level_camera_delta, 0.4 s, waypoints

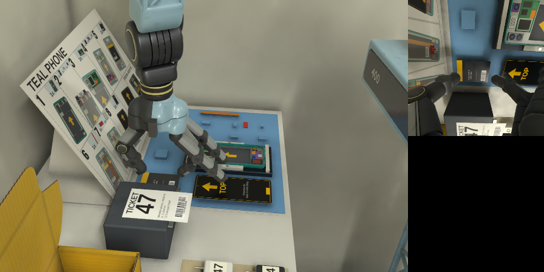R -78 569 732, 1 100 0, 100 -1 -9, 63, tips 0 -44 169, 30 124 157, 0 42 171, -30 125 157. Camera 618, 1 55 83, 100 -2 0

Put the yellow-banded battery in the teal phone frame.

R497505499500500501499t500501500i500500500m500500500r500500500
